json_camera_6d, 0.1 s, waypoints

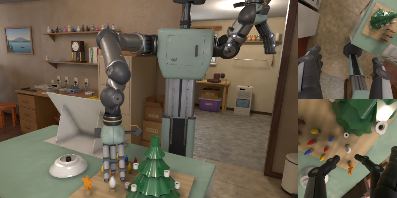R -121 224 706, -2 99 16, 21 16 -96, 37, tips 0 -28 145, 23 103 129, 0 26 147, -23 103 129. L 354 -177 743, -2 98 20, -100 -4 9, 126, tips 0 76 145, 23 -74 147, 0 -74 147, -23 -74 147. Base. Camera 471, 2 -98 -20
{"right": {"position": [-0.121, 0.224, 0.706], "rotation": [0.976, -0.014, 0.215, 0.215, 0.162, -0.963], "gripper": 0.037, "thumb": [0.000, -0.028, 0.145], "index": [0.023, 0.103, 0.129], "middle": [0.000, 0.026, 0.147], "ring": [-0.023, 0.103, 0.129]}, "left": {"position": [0.354, -0.177, 0.743], "rotation": [-0.095, 0.202, -0.975, -0.995, -0.042, 0.088], "gripper": 0.126, "thumb": [0.000, 0.076, 0.145], "index": [0.023, -0.074, 0.147], "middle": [0.000, -0.074, 0.147], "ring": [-0.023, -0.074, 0.147]}, "base": [0.000, 0.000, 0.000]}

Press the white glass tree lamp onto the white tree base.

{"right": {"position": [-0.122, 0.241, 0.706], "rotation": [0.976, -0.010, 0.217, 0.216, 0.164, -0.963], "gripper": 0.022, "thumb": [0.000, -0.020, 0.143], "index": [0.023, 0.099, 0.132], "middle": [0.000, 0.014, 0.144], "ring": [-0.023, 0.099, 0.132]}, "left": {"position": [0.353, -0.176, 0.743], "rotation": [-0.095, 0.201, -0.975, -0.995, -0.043, 0.088], "gripper": 0.126, "thumb": [0.000, 0.076, 0.145], "index": [0.023, -0.074, 0.147], "middle": [0.000, -0.074, 0.147], "ring": [-0.023, -0.074, 0.147]}, "base": [0.000, 0.000, 0.001]}
